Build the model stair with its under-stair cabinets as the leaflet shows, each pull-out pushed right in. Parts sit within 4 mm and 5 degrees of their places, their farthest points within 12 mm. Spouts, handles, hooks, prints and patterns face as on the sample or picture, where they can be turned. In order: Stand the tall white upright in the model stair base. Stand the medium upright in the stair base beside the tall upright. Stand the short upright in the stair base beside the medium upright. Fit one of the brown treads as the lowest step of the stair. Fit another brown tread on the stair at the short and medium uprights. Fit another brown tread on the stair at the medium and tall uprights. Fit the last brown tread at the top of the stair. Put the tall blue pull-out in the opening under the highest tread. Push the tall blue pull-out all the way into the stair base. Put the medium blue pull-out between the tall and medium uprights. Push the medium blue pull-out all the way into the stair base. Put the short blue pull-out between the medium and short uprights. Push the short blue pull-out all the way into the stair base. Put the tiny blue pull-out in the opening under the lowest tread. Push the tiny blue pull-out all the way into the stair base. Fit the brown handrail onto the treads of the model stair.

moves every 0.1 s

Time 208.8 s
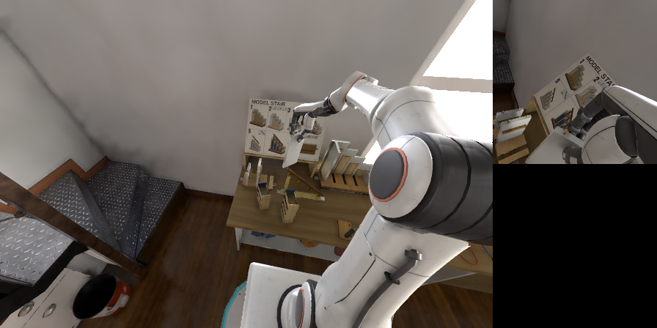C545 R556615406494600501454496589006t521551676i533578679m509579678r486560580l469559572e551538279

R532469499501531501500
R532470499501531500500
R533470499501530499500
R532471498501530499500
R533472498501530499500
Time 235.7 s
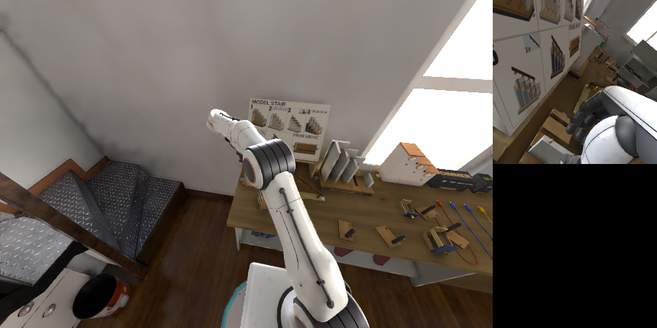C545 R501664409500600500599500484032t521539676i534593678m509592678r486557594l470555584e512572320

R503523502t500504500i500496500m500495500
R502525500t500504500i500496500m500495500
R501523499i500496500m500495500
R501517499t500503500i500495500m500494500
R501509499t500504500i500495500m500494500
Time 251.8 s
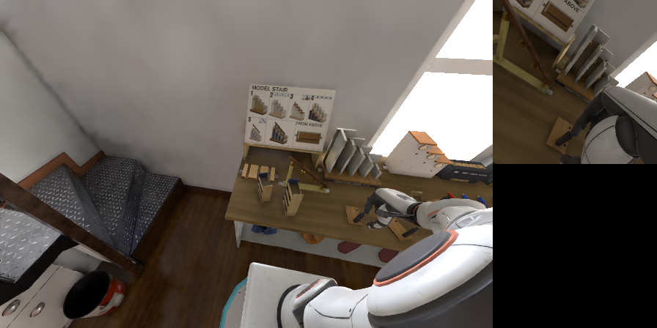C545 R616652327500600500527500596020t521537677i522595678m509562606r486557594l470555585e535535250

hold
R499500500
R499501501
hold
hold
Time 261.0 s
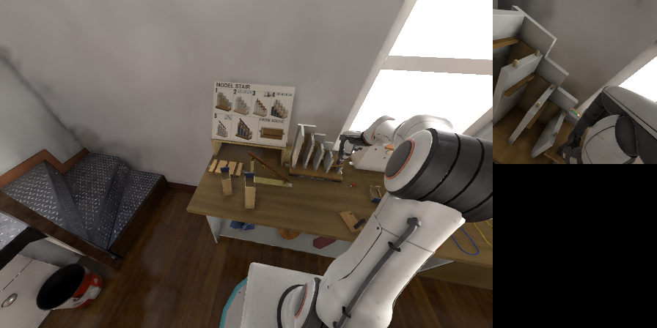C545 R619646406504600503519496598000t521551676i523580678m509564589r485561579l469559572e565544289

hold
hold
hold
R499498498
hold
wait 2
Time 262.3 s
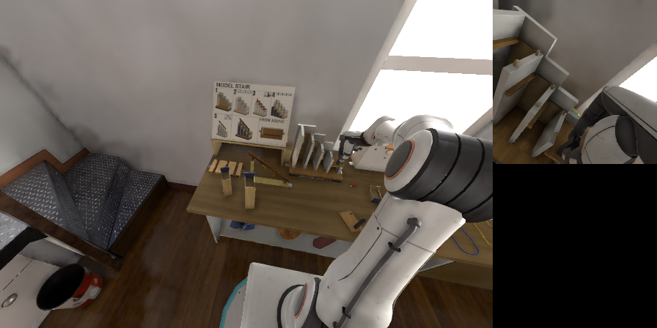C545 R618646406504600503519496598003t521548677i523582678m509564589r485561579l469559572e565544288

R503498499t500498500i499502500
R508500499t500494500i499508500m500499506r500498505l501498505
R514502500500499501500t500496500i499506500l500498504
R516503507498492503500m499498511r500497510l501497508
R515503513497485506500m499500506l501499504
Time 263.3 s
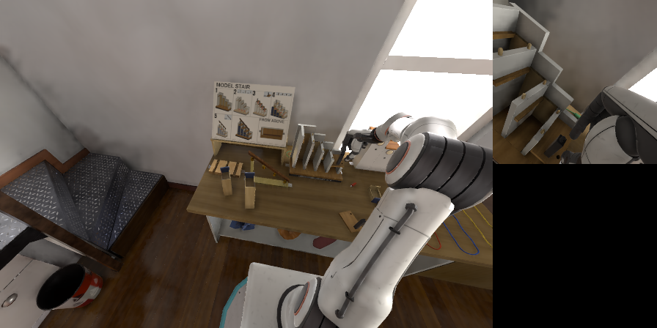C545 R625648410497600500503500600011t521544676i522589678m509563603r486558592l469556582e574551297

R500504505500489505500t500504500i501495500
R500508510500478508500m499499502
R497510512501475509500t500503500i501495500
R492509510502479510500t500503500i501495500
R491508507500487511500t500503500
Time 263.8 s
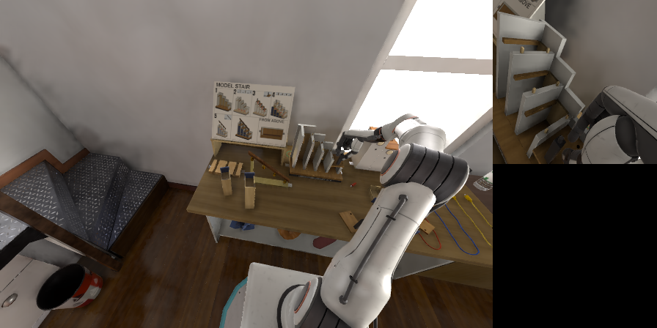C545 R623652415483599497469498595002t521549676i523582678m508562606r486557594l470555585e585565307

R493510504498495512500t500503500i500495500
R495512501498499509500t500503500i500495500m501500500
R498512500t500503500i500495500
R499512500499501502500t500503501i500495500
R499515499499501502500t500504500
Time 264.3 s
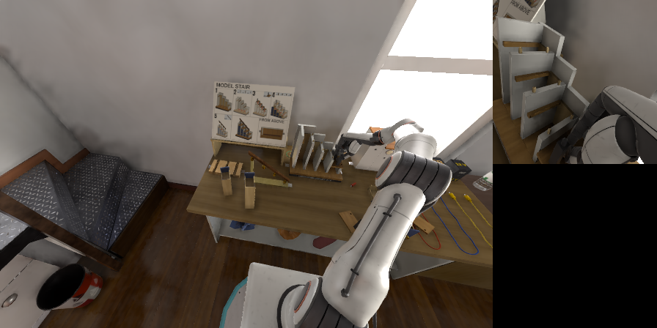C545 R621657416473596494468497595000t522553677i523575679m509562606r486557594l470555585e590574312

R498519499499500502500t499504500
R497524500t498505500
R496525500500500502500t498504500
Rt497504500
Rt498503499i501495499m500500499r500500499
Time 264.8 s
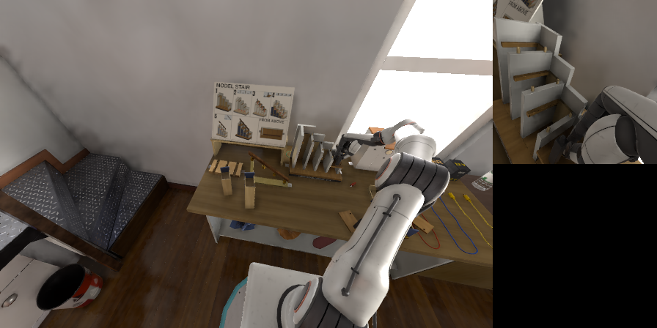C545 R622657417472596493468497595000t524556677i523575679m509562606r486557594l470555585e591576314

R494525501500499501500t498509497i502489496m500500496r500501497l500501497
Rt499514495i503484494m500499495r500500496l501500496
Rt498511497i502490497m500500495r500500496l501501496
Rt498510497i501494498m500500495r500500496l501501496
Ri501495498m500500495r500500496l500501496
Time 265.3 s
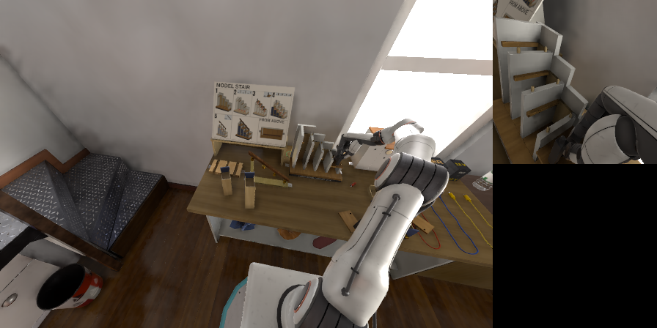C545 R622657417472596493468498595000t524555677i524571678m509562598r486557589l470557579e591576314

Rt498509497i501495498m500500496r500501496
Rm500501497r500501497l500501497
Rt498510496i501494497m500501497r500501497
Rt498512495i501493496m500501497r500501497l500501498
Rt499514495i502491496m500501497r500501497l500501498
R495523500m500501497
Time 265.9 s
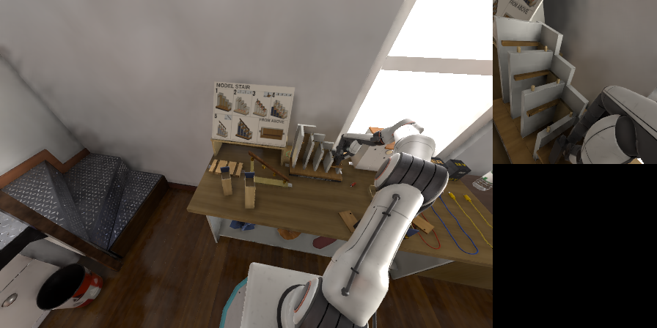C545 R622657417472596493468498595000t525556675i525572678m509563593r486558583l469558575e591576314

R497513500501500501500t498506497i501497498m500500501r499500500l501500500
R499501499500501500500t497491500i498513501m500499507r499500505l500500504
R501490499t496478501i498525502m500500508r500499505l501498507
R504479500501501500500t497476501i497529502m500500509r500499510l500498505
R511468492502507499500t498484501i497519501m500499507l500499503
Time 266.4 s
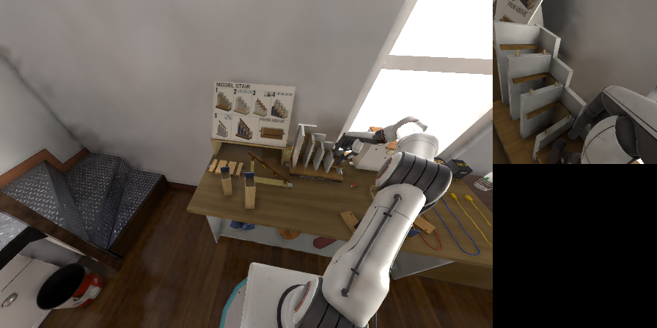C545 R623653416472596492469499595019t521538676i524594679m509563600r486557589l470557580e591575312

R518462481501516497500t500495501l500500502
R524460471501523495500t500501501i498501500m500500503l501500502
R527462467500527494500m500500501l501500502
R530468465499528494500t500502500m500500501l501500502
R531473466498528493500l500499502
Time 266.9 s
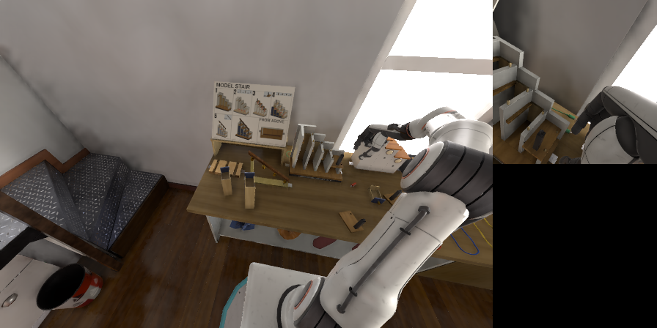C545 R635636404478598503505498600026t521534677i521602679m509562605r486557594l470556583e581553293

R532480466498528493500t500501500
R533485466497528494500t500501500
R535493466496528495500t500501500
R536500467496528495500t500501500l501500500
R535507469496528495500
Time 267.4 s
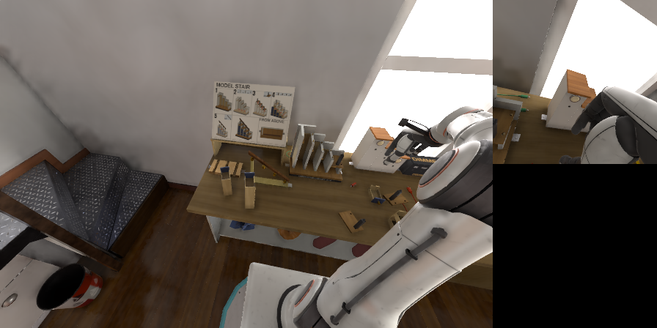C545 R657628385491599507559499580025t521536676i521602679m509562605r486557594l469555584e572544281

R534512471496527496500
R533518474495526496500
R531524476495525497500
R528530478496524497500
R525535480496523497500
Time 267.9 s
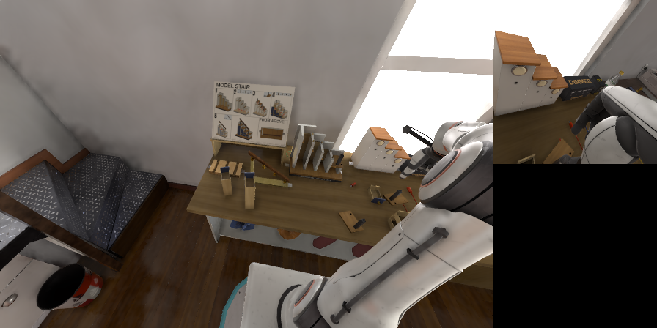C545 R674639371497600504590500544024t521536676i521602679m509562605r486557594l470556584e574545282

R517536485495519498500
R508531493496514498500t500501500
R502519498497508498500
hold
R500500500499501499500
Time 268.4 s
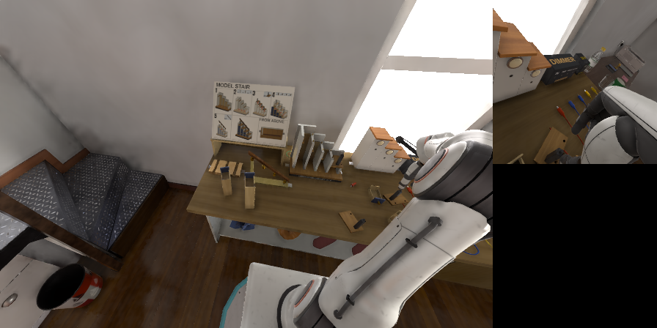C545 R679652367499600500597501523023t521537676i521602679m509562605r486557594l470556584e578549288

hold
hold
R497509499i500497500
R496519499t500504500i500494500
R497527499
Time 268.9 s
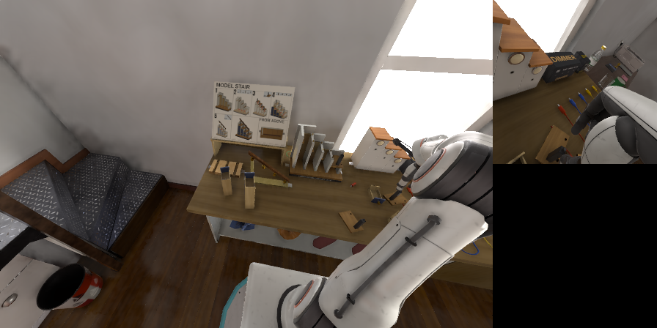C545 R679655367500600500598500522023t521537676i521601679m509562605r486557594l470556584e579549289

R499529500500501499500i500494500
R499527499t500503500i501494500
R499520500t500503500i501494500
R499510499t500503500i501494500
Rt499503500i500495500
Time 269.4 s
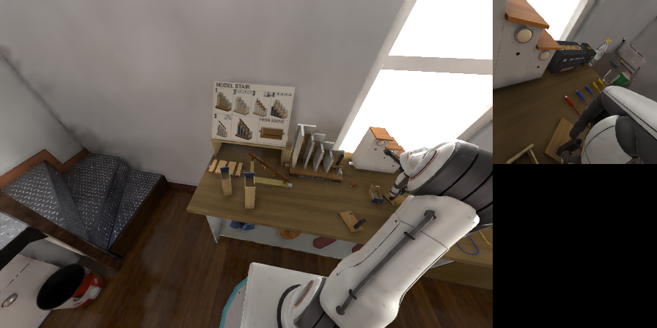C545 R678669367500600499598500521012t522543677i522591680m509562605r486557594l470556584e582553292

Rt499503500i500495500
Rt500504500i500495500
Rt500504500i500495500
Rt500504500i501495500
Rt500504500i501495500
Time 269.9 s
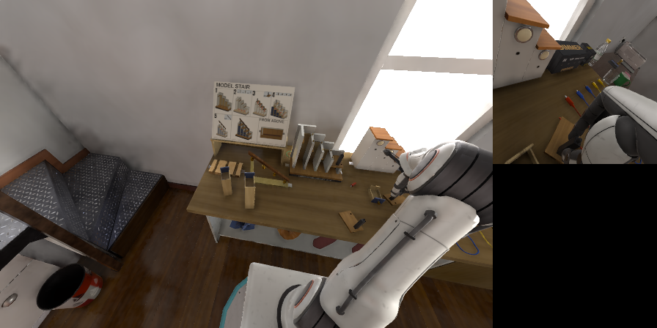C545 R678668367500600500598500521003t521548677i523583680m509562605r486557594l470556584e582552292

Rt500504500i501496500
Rt500503499i500495498
Rt501510497i502487495m500500497r500501497l500500498
Ri502488496r500500497
R499498500t501503499i501498500m500500499r500500499l500500499
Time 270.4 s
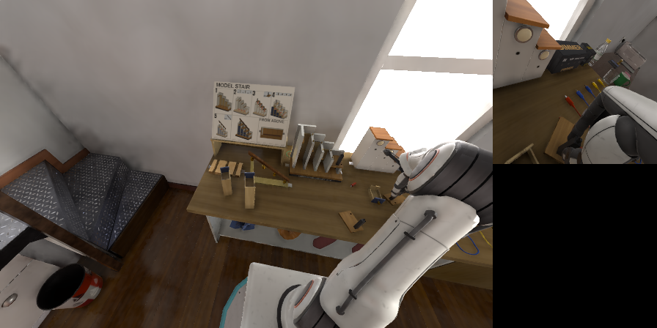C545 R678668367500600500598500521000t521550677i523580679m509562604r486557592l470556583e582553292

R499496500t500499500i500504501m500500502r500500502l500500502
R499491499t500498501i499504501
R499486499t500497500i499504500
R499480499t500497500i499503500
R499477499t500494500i499507499
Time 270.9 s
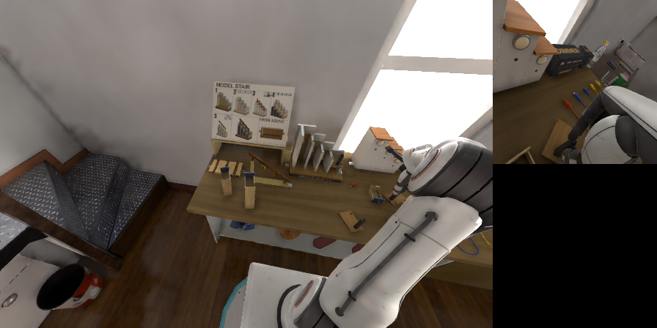C545 R678664367501600500598500521004t521547677i523585680m509562605r486557594l469556585e580551290

R499477499t500490500i499510499l501500500
R499478500t500488500i499511499
R499482499t500492500
R499486499t500498500i499503499
R499491499t500502500
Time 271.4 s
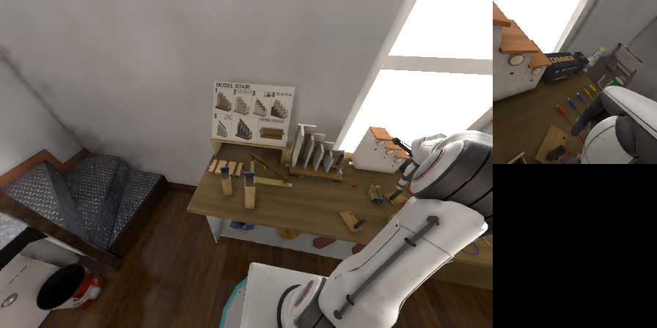C545 R678653367501600500598499521023t521535677i522597679m509562605r486557594l470556585e578548288

hold
hold
hold
R501490496500509500500
R503481492500518500500
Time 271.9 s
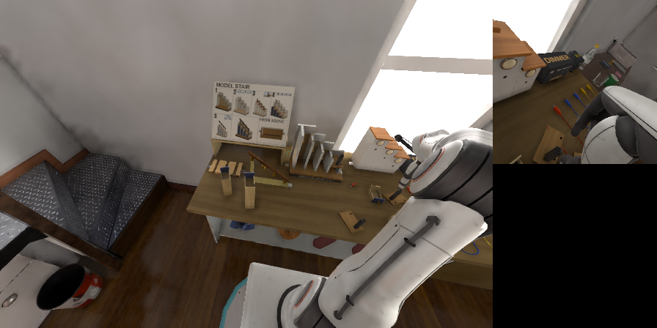C545 R679650366500600500599500512021t521537677i521596678m509562605r486557594l470556585e578548288

R506479486500525500500
R510483480500529500500
R512489477500531500500
R512493476500531500500
R511499475499532501500
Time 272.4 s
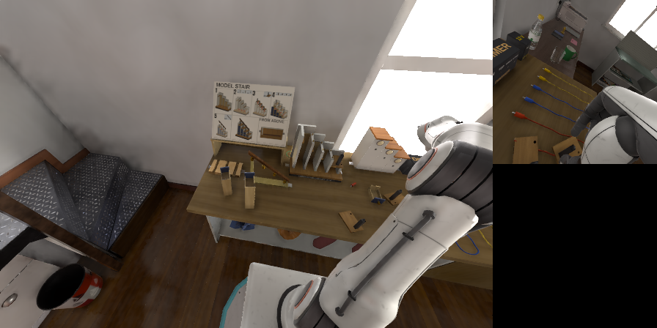C545 R685643355500600501591500459021t521537677i521596678m509562605r486557594l470556585e580552292

R511503475499532501500
R511509477499531500500
R510514478499530500500
R506518484499525501500
R503518491499520501500
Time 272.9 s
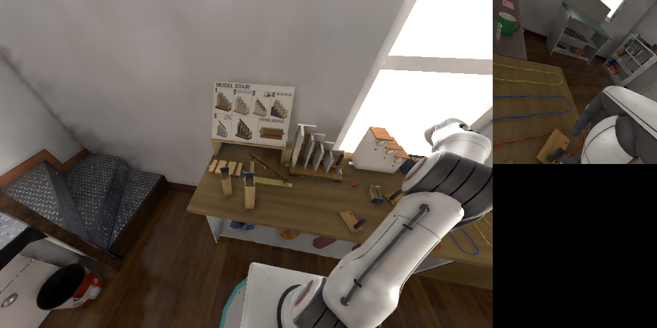C545 R690649346500600501561501421021t521537677i521596678m509562605r486557594l470556585e591563299

R500512496499511500500
R499504498
hold
R499498499500500500500
R499500499t500503500i500498500
R498508498500501500500t500506500i500496500
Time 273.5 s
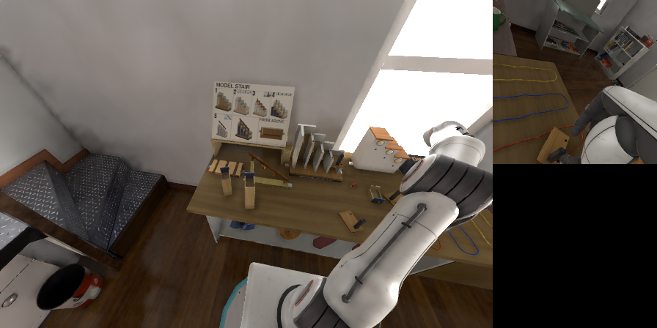C545 R690652345500600500553500415020t521538677i521596678m509562605r486557594l470556585e594567301

R497517497499501500500i500496500
R498524498t500505500i500496500
R498527499t500505500i500496500
R499525499t500505500i500496500
R499519499t500505500i500495500
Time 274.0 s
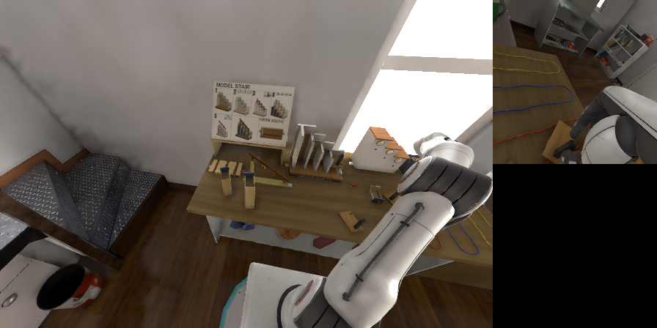C545 R690665344500600499552499415008t521546677i522590678m509562605r486557594l470556585e595570303

R499509499t500505500i500495500
Rt500500499i501495500
Rt500499500i501495500
Ri501495500
Ri500495500
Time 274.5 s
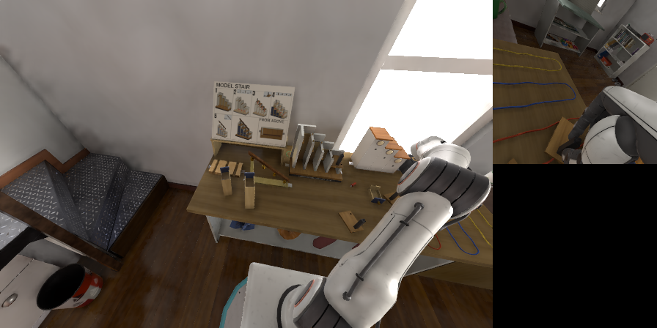C545 R690668344500600499552499415003t521548677i523583678m509562605r486557594l470556585e596570303

Ri500495500
Rt500502499i500498499
Rt501510497i501492497m500500498r500500498l500500498
Rt502518495i503486495m500499495r500500496l501500496
Rt502521494i503481493r500500496
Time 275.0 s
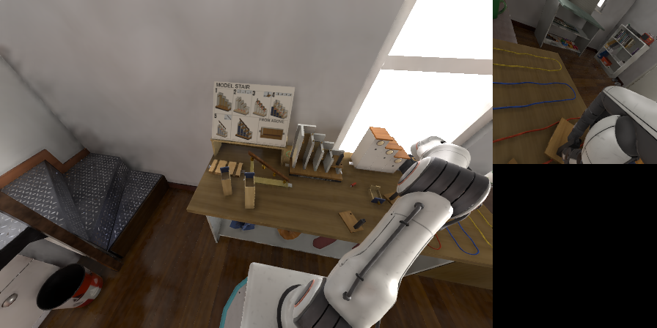C545 R689668344500600499552499415000t522550676i523580678m509561602r486557591l470556582e596570303

Rm500500495r500500496l501501496
Ri503481493m500500495r500500496l501501496
R499492499500498500500r500501496
R500479500500495500500m500500496r500501496l500501497
R497462504500488500500m500500496r500501496l500501497
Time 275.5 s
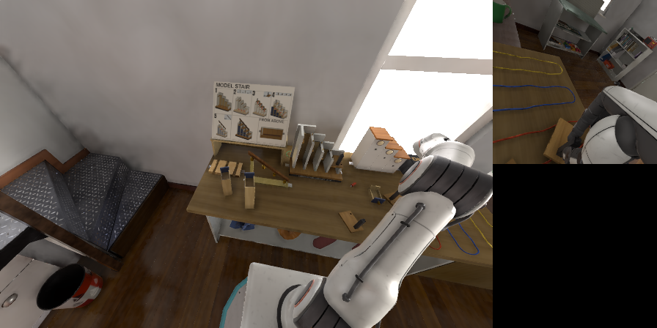C545 R690664344500600499555499417000t521550676i523579678m509561596r486558586l470557577e594568302

R491450511500480500500
R483446518500474500500m500500496r500501496l500501497
R477449523500472500500
R473455525500471500500m500501497r499501497l500501498
R471459526500471500500
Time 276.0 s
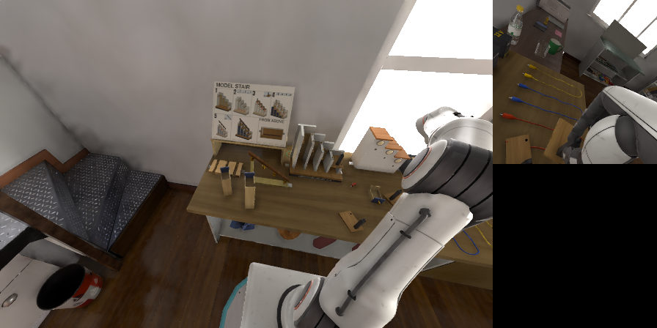C545 R681638355500600498587499451000t521550676i523579678m509562591r486559581l469559573e580552293

R468463526501471500500m500502498r499502499l500501499
R467466527501471500500
R466468528501471500500
R466471528501470501500
R465474527501470501500
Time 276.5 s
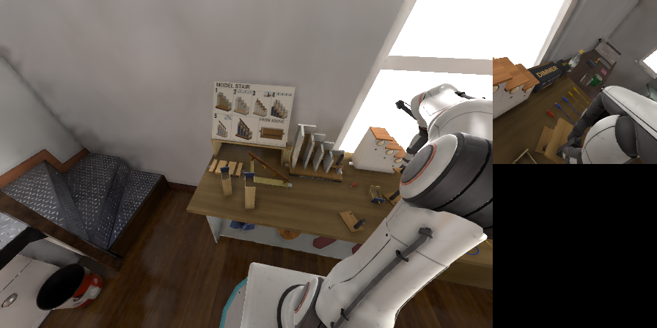C545 R661619371500600498599500510000t521550676i523579678m509564589r485560580l469560572e566542283

R464476528501471500500
R462479529501471500500
R460481530501470501500
R460484529500471501500
R457487531501471501500
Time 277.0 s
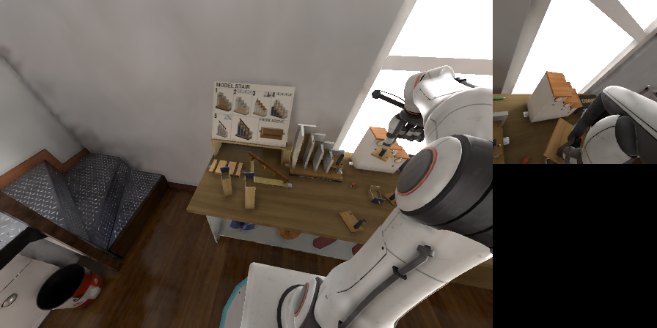C545 R643610385502600497582500557000t521550676i523579678m509564589r485560580l469560572e559539278

R455492531501470501500
R454499530501471501500
R452508530501471501500
R452519528501471501500
R457532522501474501500
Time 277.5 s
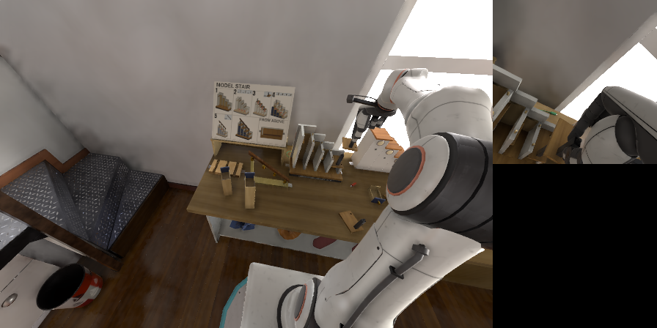C545 R617612402505600498540500592000t521550676i523579678m509564589r485560580l469560572e557539279

R465543514501478501500
R477543507501485502500
R488534503501493502500
R496520500
R499508499
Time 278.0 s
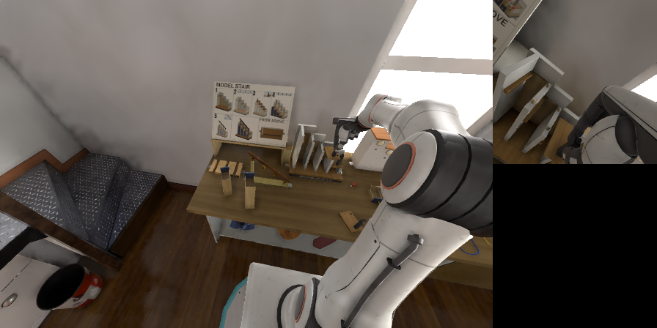C545 R606631406505600499517500598000t521550676i523579678m509564589r485560580l469560572e558540282

hold
hold
R497502504503502501500
R494504508504504500500
R494505508503503500500
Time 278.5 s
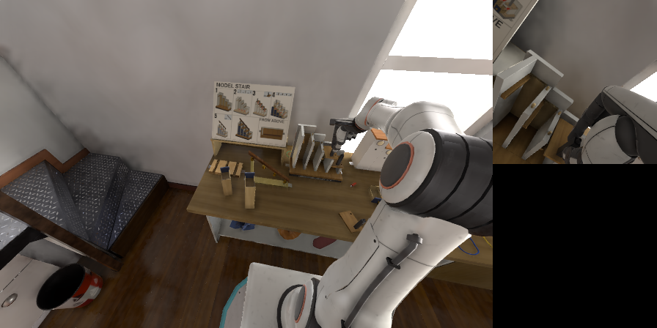C545 R605632408504600502521497598000t521550676i523579678m509564589r485560580l469560572e557540283

R495504505
R497503502
R499503500
R500502499
R500502499
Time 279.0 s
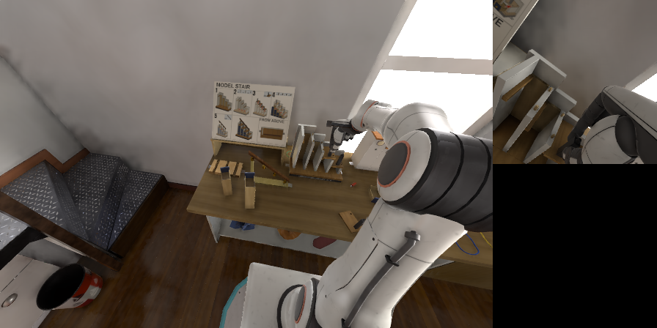C545 R604634410503600503521496598000t521550676i523579678m509564589r485560580l469560572e558541284

R500501499
R500501499
Rt503519494r500501499
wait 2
Rt502510497i502490497
R500499499t499500500i500499500r500499500
Rt500499500i500501500
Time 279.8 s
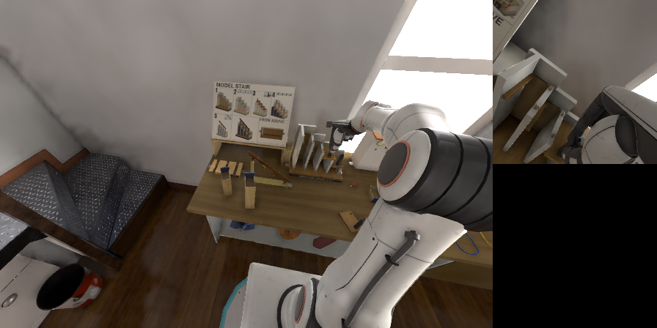C545 R604635410504600503521496598001t521549677i524580679m509564589r486561579l469560572e558541284

Rt500499500i499501500
Rt500499500i499502500
R502500499t500498500i499503500
R509501499t500494499i499509499m500497504r500498503l501498505
R515502500500499500500t501493499i499507499m500499505r500498509l500498504
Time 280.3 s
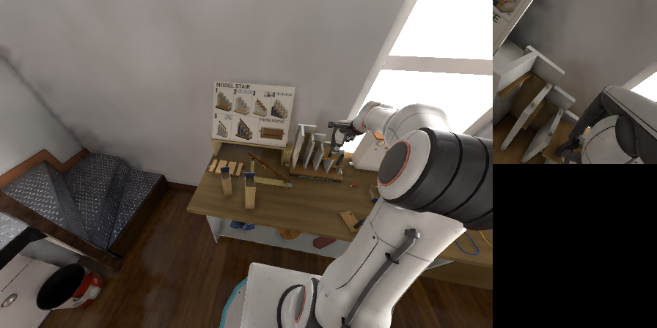C545 R606635410504600503521496598009t521544676i522586678m509562591r486559581l469558574e558541285

R516504505498492503500m500499511r500498507l501497508
R514505511497484506500t501500500m499501507l500499505
R510503510498485505500t500503501m499500504r500500503l500501504
R503500504m499500503r500500503l501500502
Rm500500503l501500502
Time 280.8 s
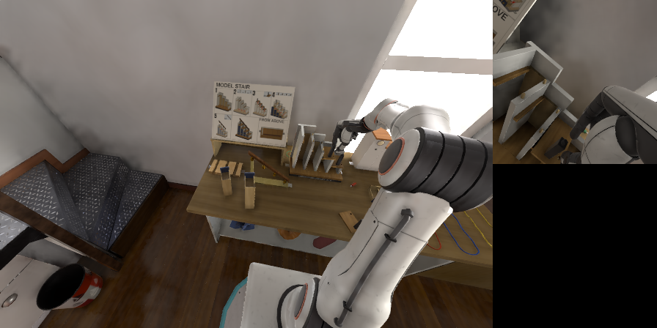C545 R611637413497600499503501600011t522543677i522589678m509562599r486558589l469558581e566547293

Rm500500503r500500503
R500500499500500501500t500502500i500501501m500500505r500500504l501499503
R501502504500492504500t500506500i500497501
R501506509500480509500i501496500m499500503
R499509512500475511500t500505500i501493500
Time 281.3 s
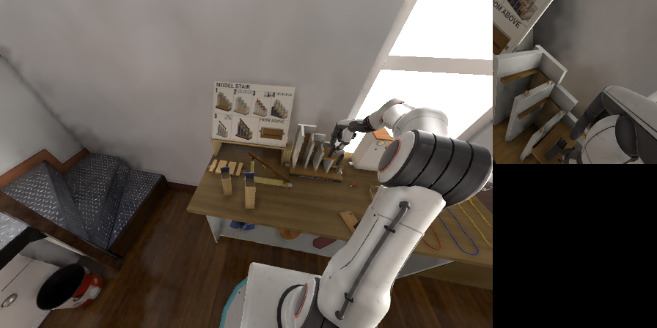C545 R611639416490599498485501599004t522549677i522587678m508562605r486557594l470556585e571551298

R494509512502476510500t500505500i501493500
R491509508501484510500t500505500
R492510504498494512500t499505500i500494500m501500500
R495511501497499510500t499505500i500494500
R498512500499500505500t499505500i500493500
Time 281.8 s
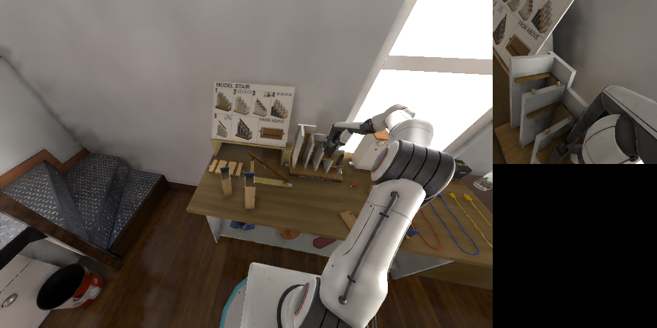C545 R606644419474596493467498594000t521555677i523579679m509562605r486557594l470556585e581565309

R498512499500500503500t500502499i500497499
R498515499t501507498i502492498m500500498r500500498l500500499
R498520500499500502500t501512496i502487495m500499495r500500496l500500496
R497524500499500502500t501516495i503483494r500500496l501500496
R496526500499500502500m500500495r500500496l501501496
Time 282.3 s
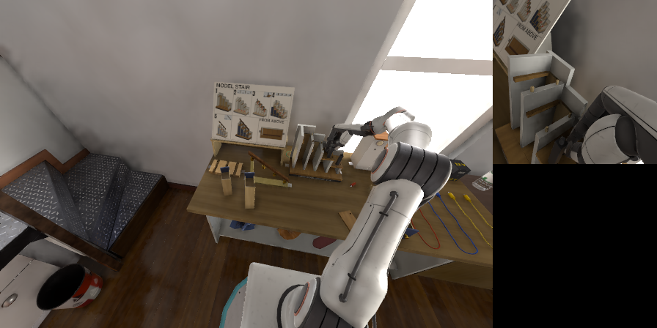C545 R607646420471595493467497594000t523559676i524574678m509561601r486557590l470556581e583567312

Rt500514495i503485495m500500495r500500496l501501496
Rr500500496
Ri502485494m500500496r500501496l500501497
Rm500500496r500501496l500501497
Ri502485494m500500496r500501496l500501497
